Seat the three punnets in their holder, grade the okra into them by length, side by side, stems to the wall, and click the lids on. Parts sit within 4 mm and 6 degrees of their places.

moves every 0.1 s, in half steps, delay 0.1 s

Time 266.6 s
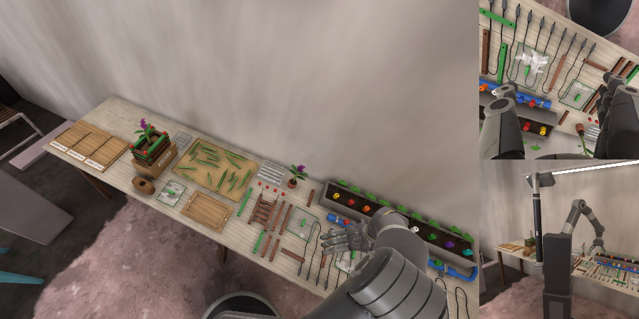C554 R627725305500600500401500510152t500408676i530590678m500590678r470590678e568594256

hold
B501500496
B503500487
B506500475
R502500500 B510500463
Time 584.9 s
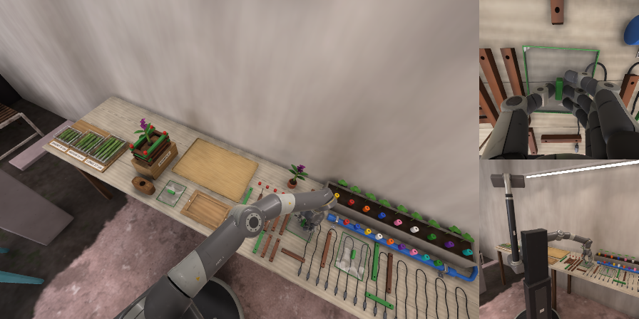C554 R606775349500600500586500450013t500481676i530518678m500517678r470518678e519677313

Rt500505498i500498499m500497499r500498499
Rt500509496i500497498m500495497r500497498
Rt500509496m500494498
Rt500508497i500497499m500493498r500497499
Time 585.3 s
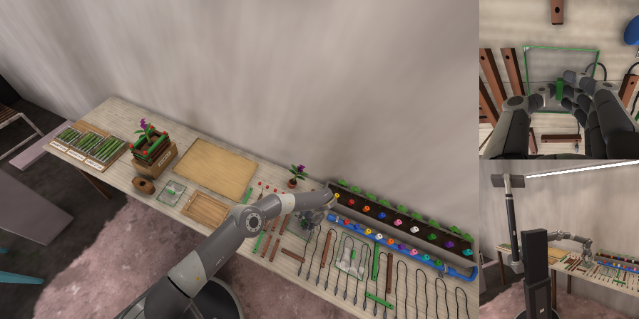C554 R606775349500600500586500450010t500484675i530515677m500517678r470515677e519677313

Rt500509496i500497499m500491497r500497499
hold
hold
Rt500509497
hold
R500500498
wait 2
Rt500507497i500499500r500498500
hold
R498490500m500492497
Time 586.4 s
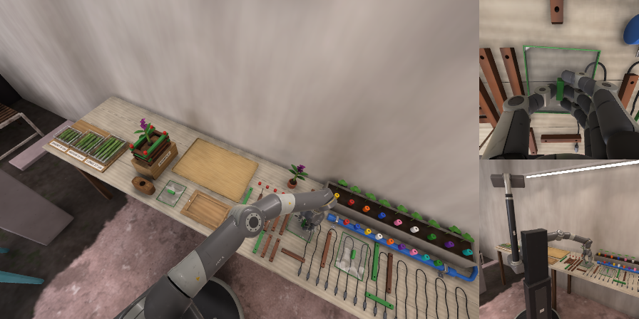C554 R606775349500600500586500450009t500484675i530512676m500517678r470514677e518677313

R498472500t500506497
R498444500t500506498
R496416500
R486394502
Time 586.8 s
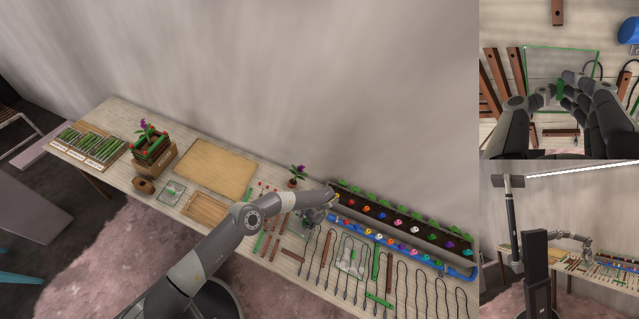C554 R606766349500600500586500450010t500484675i530512676m500517678r470514677e516669315

R474380502
R458380502498496500500
R440388502
R420402504498496502500
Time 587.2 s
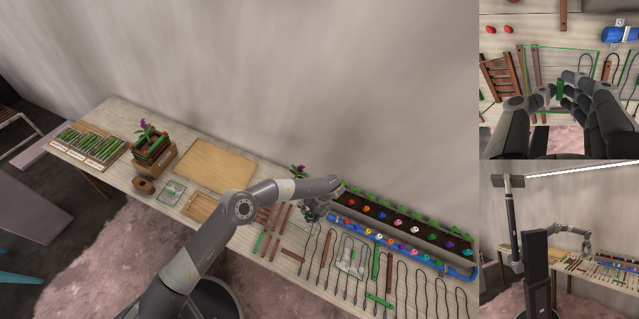C554 R600744349501600500587500451010t500484675i530512676m500517678r470514677e508655318

R402418506500492502500
R390438506498492502500t500505498
R378458508498492502500
R372476508498492502500
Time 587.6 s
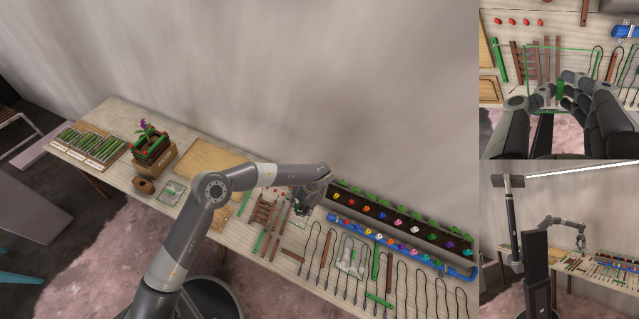C554 R580726350501600501589500455010t500484675i530512676m500517678r470514677e487636322

R370488508498492502500m500492498
R376496506498492502500
R388500506498492500500
R412500506498494500500e424482494
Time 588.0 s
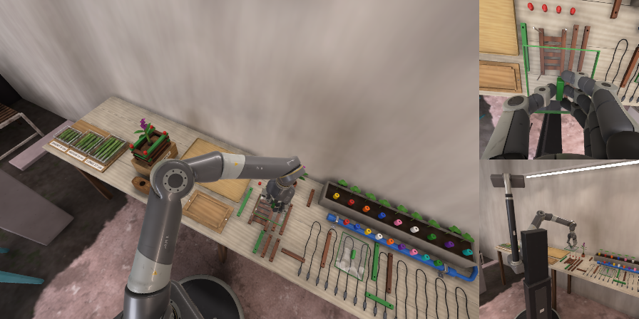C554 R552722352500600501592500460010t500484675i530512676m500517679r470514677e463624321

R438500504498496502500
R466500502498498502500
Rt500504498i500501500m500493497
R498500500
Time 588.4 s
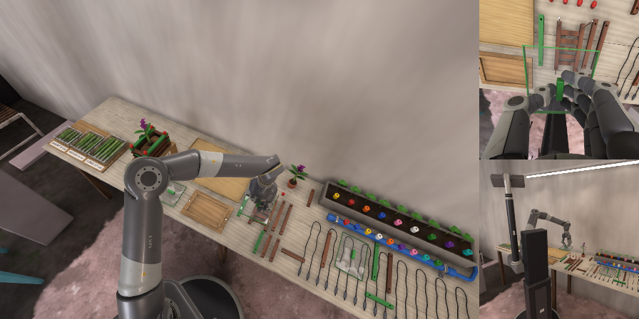C554 R538722352501600500593500463010t500484675i530512676m500517679r470514677e450621320

hold
Rt500505498
Rt500507498i500499500m500492497 B502500500
Rr500498499 B508500500
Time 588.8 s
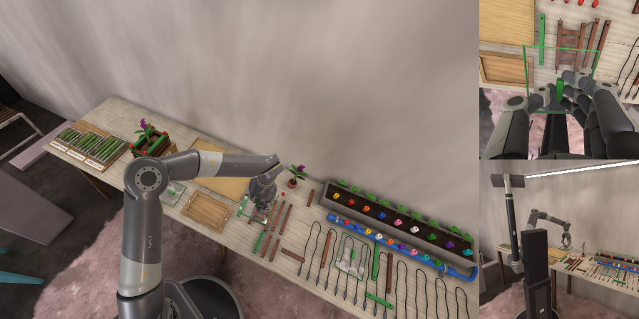C554 R538722352500600500593500463010t500483675i530513676m500516678r470513677e450621320

B517500501
B526500502
Rt500506498 B533500502
B541500502
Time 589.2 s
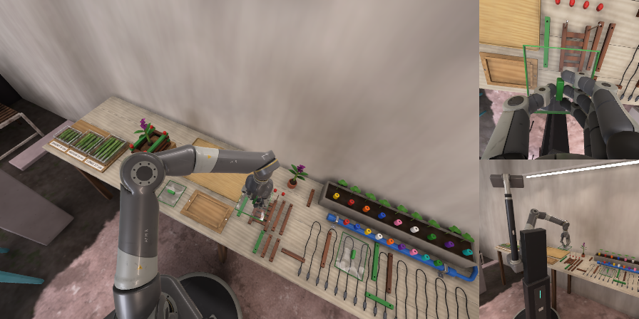C554 R533722357500600500593500463009t500484676i530513676m500516678r470513677e445621325

Rt500505498 B548500503
B554500503
Rm500493498r500499500 B559500503
B563500504
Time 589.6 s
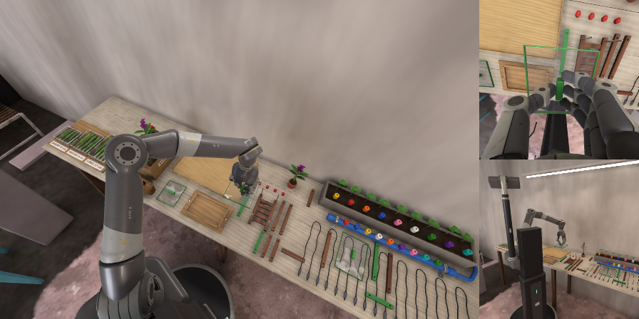C554 R518722373500600500593500464010t500484676i530512676m500516678r470513677e431621340

B566500504
B567500504
B568500504
B568501504
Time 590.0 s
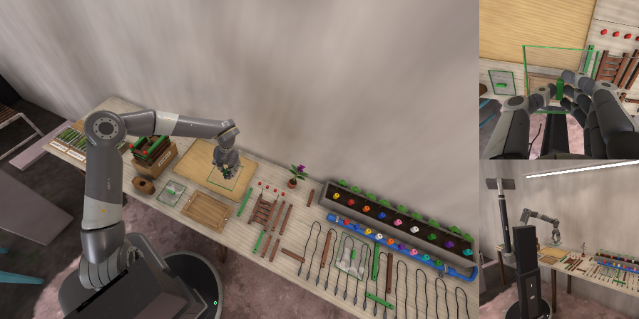C554 R494722398500600500594500465010t500484676i530512676m500517679r470514677e404621366

Rt500504498 B567501504
Ri500500501 B564500502
B560500501
B555500503
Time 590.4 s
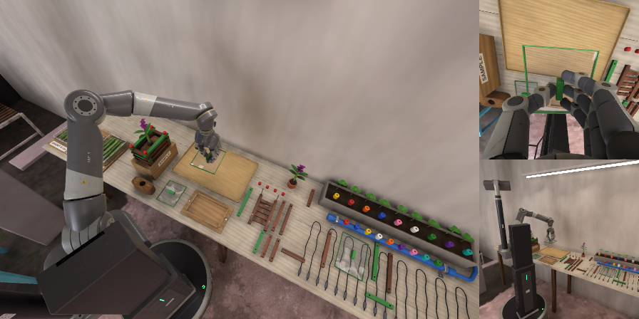C554 R472722419500600500594500466010t500483675i530513677m500516679r470513677e383621386

R500500498 B549500504
B543500503
B535500502
B527500501
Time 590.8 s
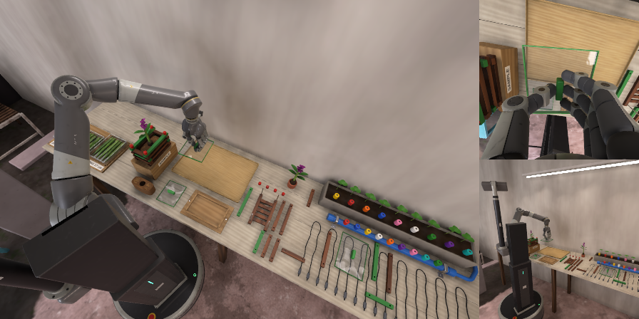C554 R456722435500600500594500467010t500483675i530513677m500516679r470513677e369621400

B519500501
B511500501
hold
hold
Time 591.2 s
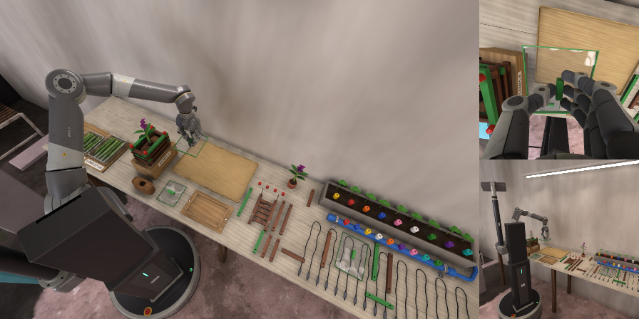C554 R450722440500600500594500467010t500483675i530513677m500516679r470513677e364621404

hold
hold
hold
R500500500
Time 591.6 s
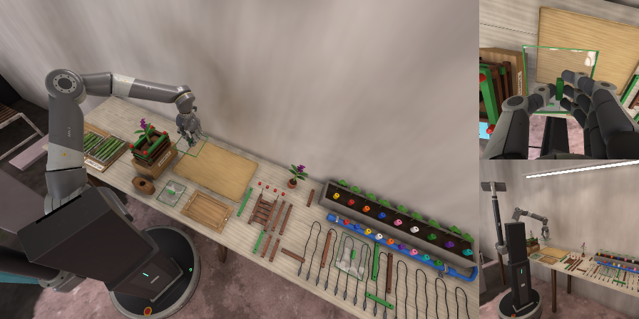C554 R451722440500600500594500467010t500483675i530513677m500516679r470513677e365621403

hold
hold
R494482500
R488462502
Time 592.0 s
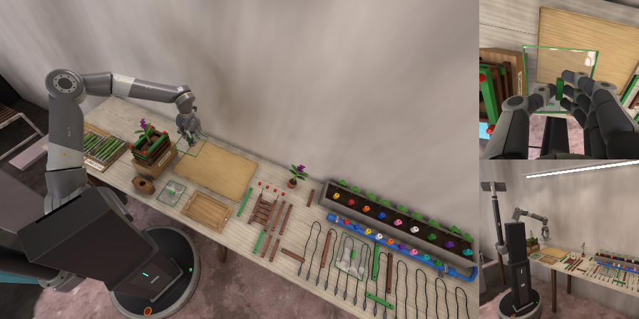C554 R451722440500600500594500467010t500483675i530513677m500516679r470513677e365621404

R478434504
R470412506
R462398508
R454390508
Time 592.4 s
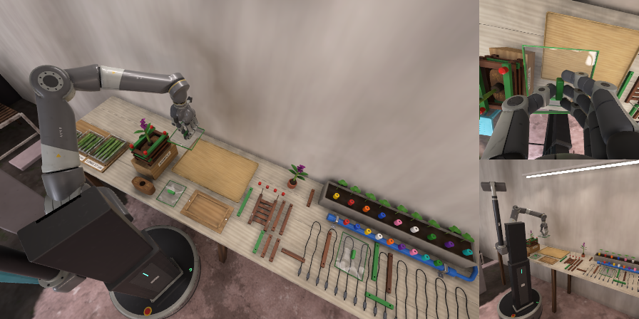C554 R445706441500600500594500467010t500483675i530513677m500516679r470513677e361614398

R446388510498502502500
R438390512e472464452
R430398514498502502500
R422406516
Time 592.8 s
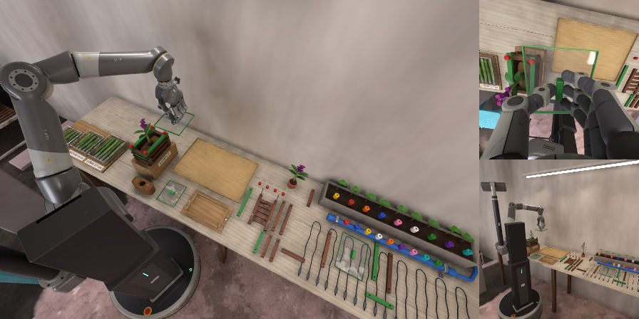C554 R433681443500600500594500466010t500483675i530513677m500516679r470513677e354604386

R412416518
R402428520498502502500
R390448522
R382466524498502502500
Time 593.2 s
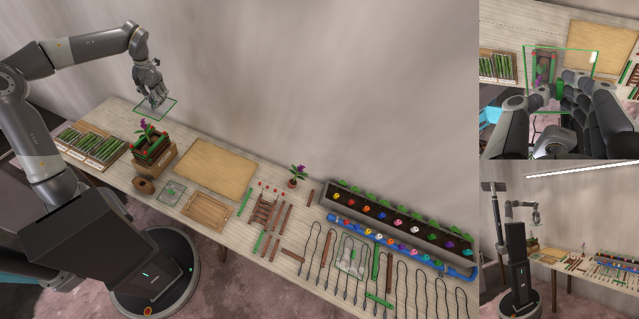C554 R412664447500600500594500465010t500483675i530513677m500516679r470513677e348598375

R378490526498502502500
R378510526498502502500e452508482
R382528526498502502500
R384542524500502502500
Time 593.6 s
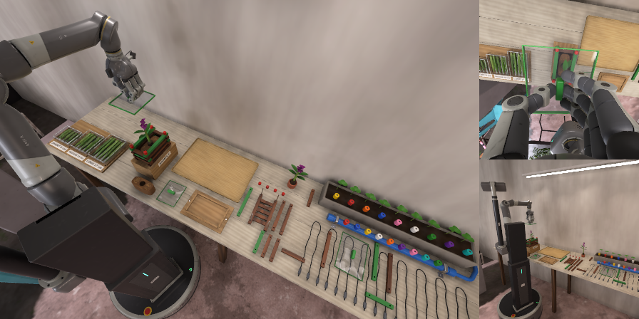C554 R386663452500600499593500463010t500483675i530513677m500516679r470513677e338597368

R390554522500502502500
R394560520500502502500
R398566520500502502500
R400574520500502502500
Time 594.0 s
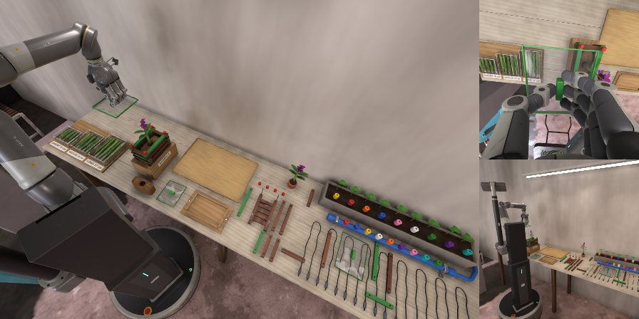C554 R358677457499600498592500461010t500483675i530513677m500516679r470513677e325603366

R404578520500502502500
R408580518
R410582518500502502500e452544512
R412584518
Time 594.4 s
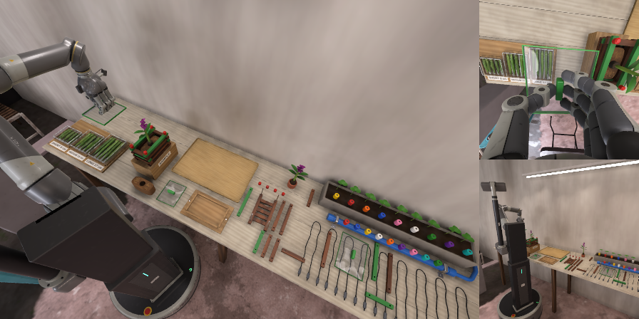C554 R340693461498600498592501460010t500483675i530513677m500516679r470513677e317609367

R412584518500502500500
R412584518
R412584516500502502500
R412584516
